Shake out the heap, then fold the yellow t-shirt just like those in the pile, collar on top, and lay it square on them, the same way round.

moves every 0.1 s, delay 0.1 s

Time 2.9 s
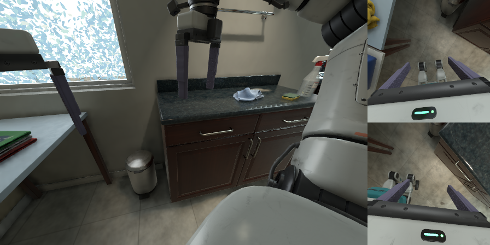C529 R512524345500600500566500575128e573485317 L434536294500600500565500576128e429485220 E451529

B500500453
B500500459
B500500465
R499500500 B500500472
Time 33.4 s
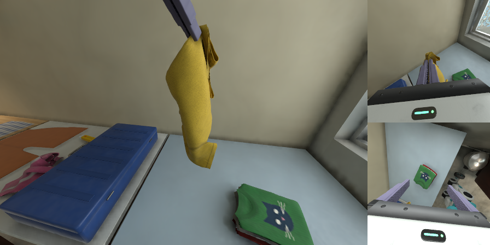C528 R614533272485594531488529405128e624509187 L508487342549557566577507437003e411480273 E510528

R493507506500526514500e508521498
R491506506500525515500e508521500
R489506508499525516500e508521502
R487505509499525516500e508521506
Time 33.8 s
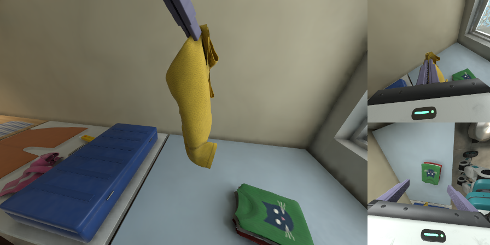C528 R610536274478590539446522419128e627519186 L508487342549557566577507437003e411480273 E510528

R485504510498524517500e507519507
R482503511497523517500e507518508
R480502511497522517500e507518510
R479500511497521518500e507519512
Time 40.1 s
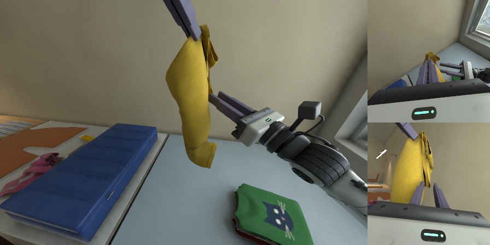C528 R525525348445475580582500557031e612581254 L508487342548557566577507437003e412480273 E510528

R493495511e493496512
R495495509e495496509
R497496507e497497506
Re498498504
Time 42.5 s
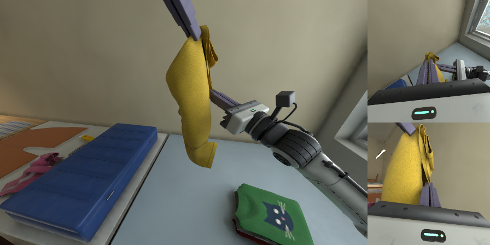C528 R520522355445475580582500557003e607579262 L508487342549557566577507437003e411480273 E510528

hold
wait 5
R502497498499498498500 L498503499500502500500
R506494495498497494500 L496507498500505500500
R510490492496495490500 L494511497501508499500
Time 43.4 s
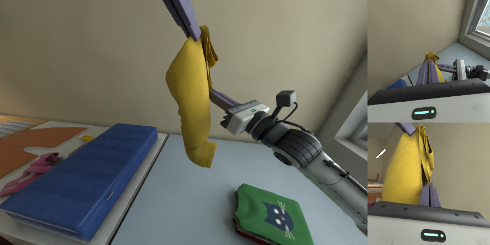C528 R520522355444476579582499558003e608577262 L507487342549557566577507436003e411480273 E510528

R512488489495494488500 L493513497501510499500
R513488489495494488500 L493513497501510499500
R513488489494494488500 L495513496501510499500
R513487491494494489500 L496513496501510500500
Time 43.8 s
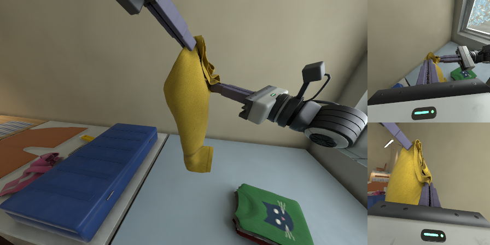C528 R525517351435490575576491564003e623553256 L505493341559555559567507426003e402487276 E510528

R511486491495495489500 L497512497501510500500
R507486490495494489500 L498512496500510499500e488514504
R504487489494493488500 L498514496500511499500e488514503
R501485488494493488500 L499514496501511500500e489516505
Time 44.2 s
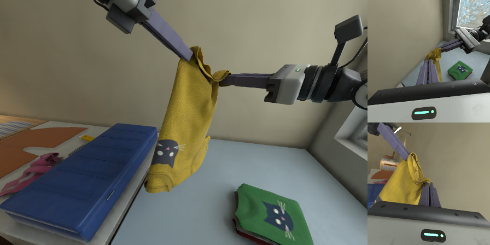C528 R530511347429508570569484571003e627534250 L503498339568554550555508417003e396494278 E510528

R499485489495493487500 L500514496501511500500
R498485490495493487500 L502514495501511499500
R498485491494494488500 L503514495501511499500
R498485490494494488500 L504513494501511499500
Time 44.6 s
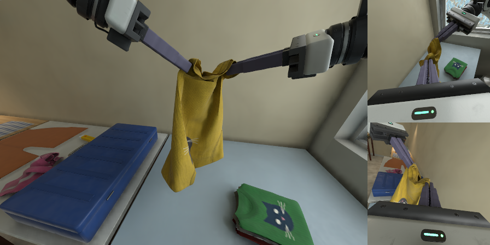C528 R531504342425528561557478579003e623527255 L503505337576553539541509409003e392502281 E510528

R499485490495494487500 L504513494501511499500
R499485491495494487500 L506513494501511499500
R499485491494494488500 L507513494501511500500
R500485490494494488500 L508513494501511500500
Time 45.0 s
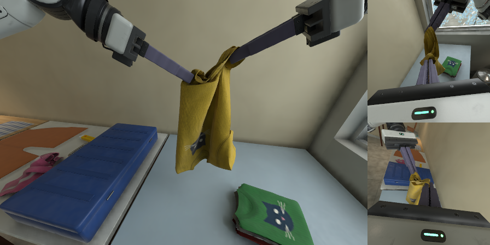C528 R530497338427547550544476586003e615516261 L505511335582551526525510404003e390508285 E510528

R500484490495494488500 L509513494501511499500
R500485491496495489500 L509511494501510499500
R500489493496496491500 L507509495501508499500e504504506
R500493496497498495500 L505506497501505500500
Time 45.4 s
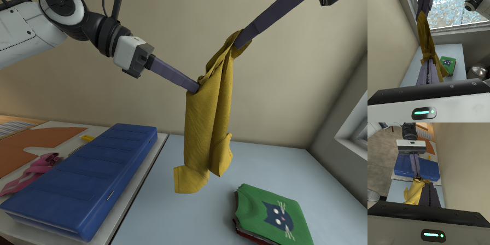C528 R530491333433563539532476592003e603503264 L509516332586550514509512401003e392513289 E510528

R500497498499499498500
hold
hold
hold
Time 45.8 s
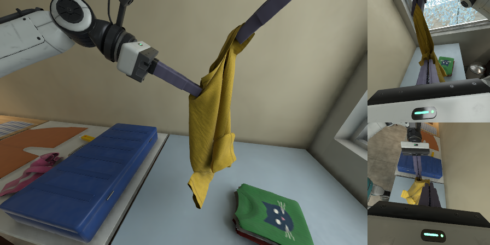C528 R530489332435567536528477593003e599500265 L510518331586550510505512401003e392513290 E510528

hold
hold
hold
hold
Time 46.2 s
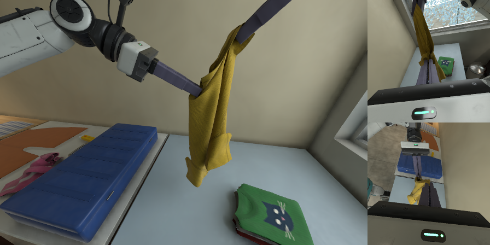C528 R530489332435567536528477593003e599500265 L510518331586550510505512401003e392513289 E510528

hold
hold
L500500500500500500516
hold
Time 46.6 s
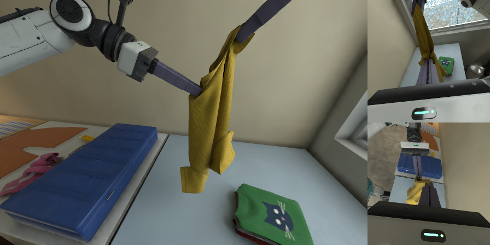C528 R530489332435567536528477593003e599500265 L510518331586550510505512401003e392513289 E510528

hold
hold
L500500500500500500520
hold
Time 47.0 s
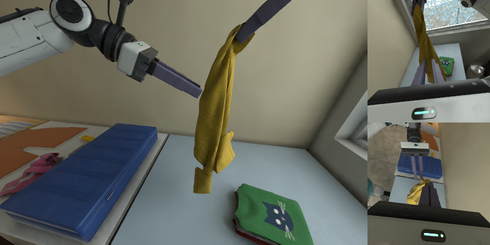C528 R530489332435567536528477593003e599500265 L510518331586550510505512401019e392513289 E510528

hold
hold
hold
hold
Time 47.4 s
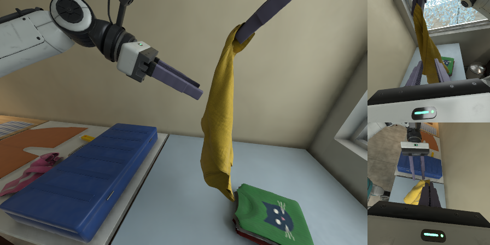C528 R530489332435567536528477593003e599500265 L510518331586550510505512401039e392513290 E510528

hold
L499500499
L493500499
L486500499
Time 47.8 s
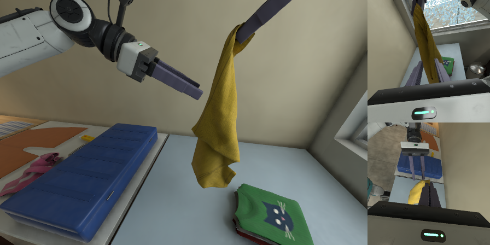C528 R530489332435567536528477593003e599500265 L510518331586550510505512401039e392513289 E510528

L478500498
L473500498
L474500498500500499500
L478501497499500497500
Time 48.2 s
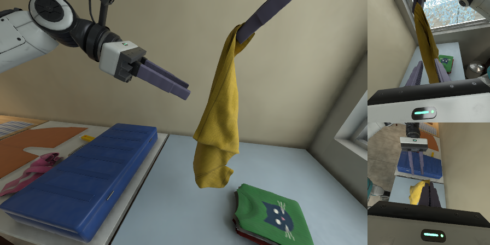C528 R530489332435567536528477593003e599500265 L501518331586550511505513401039e387517286 E510528

L482506497499500495500
L484510498500500493500
L486516498500500491500
L487522498500500491500e482522481
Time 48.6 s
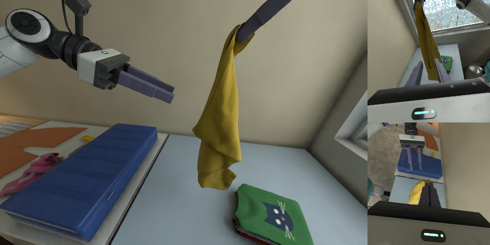C528 R530489332435567536528477593003e599500265 L493520330590543511506512401039e379524280 E510528

L489527499500500491500e484519480
L492530499500500492500
L495527498500499493500
L497520498500500495500
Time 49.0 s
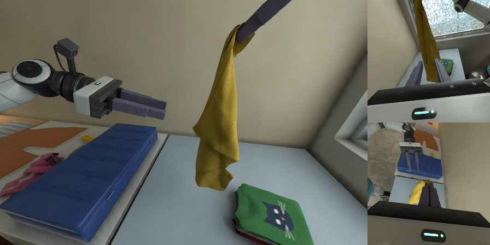C528 R530489332435567536528477593003e599500265 L488531329595530511508511401039e372533272 E510528

L499511499500500498500
hold
hold
R500500500
